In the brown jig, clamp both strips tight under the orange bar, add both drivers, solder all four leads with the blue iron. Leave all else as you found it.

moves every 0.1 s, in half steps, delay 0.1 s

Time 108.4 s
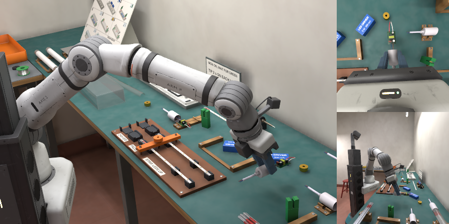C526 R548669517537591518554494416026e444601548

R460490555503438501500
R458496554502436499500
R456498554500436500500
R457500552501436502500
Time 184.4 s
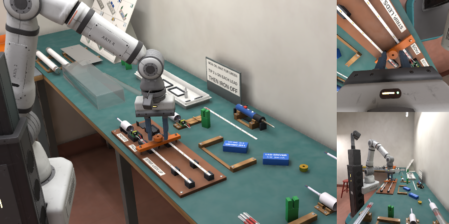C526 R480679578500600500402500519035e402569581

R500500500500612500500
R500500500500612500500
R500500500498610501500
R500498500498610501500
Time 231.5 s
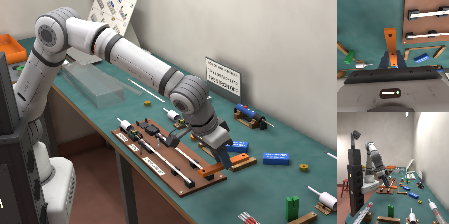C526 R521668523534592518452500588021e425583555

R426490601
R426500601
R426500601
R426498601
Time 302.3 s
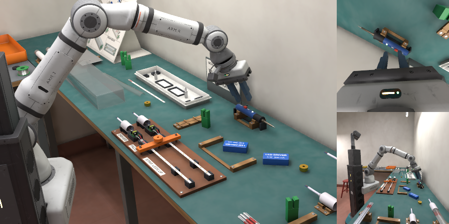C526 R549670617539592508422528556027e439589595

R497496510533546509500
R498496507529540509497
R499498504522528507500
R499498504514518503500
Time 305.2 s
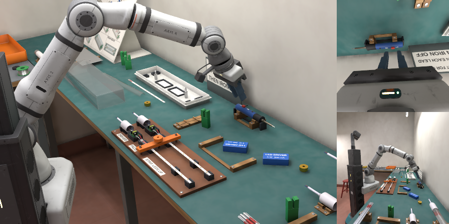C526 R545667619537591520452500588028e437587593

R427422456489504498500
R421426452486502497540
R425436457487502498532
R433444463489502498530
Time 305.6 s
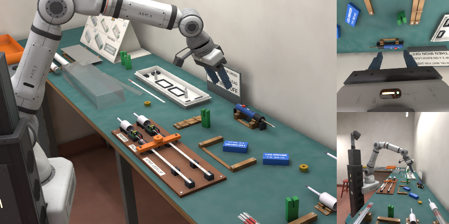C526 R529651609540591512454509588064e419576589

R451460471491502499500
R467474480494502500500
R486488490
hold
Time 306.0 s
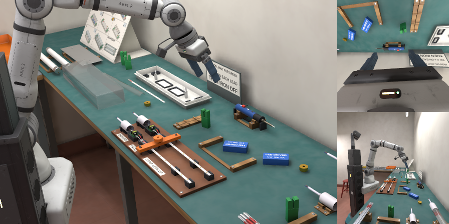C526 R520643604541591507455514588090e406570587

hold
hold
hold
hold
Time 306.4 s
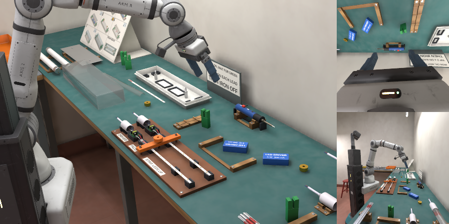C526 R520643604541591506455514588090e406570587

hold
hold
hold
hold
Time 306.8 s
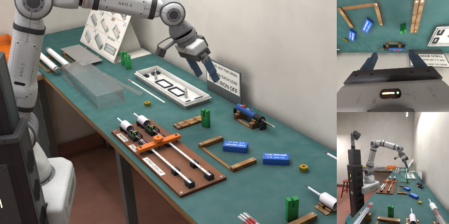C526 R520643604541591506455514588090e406570587

done
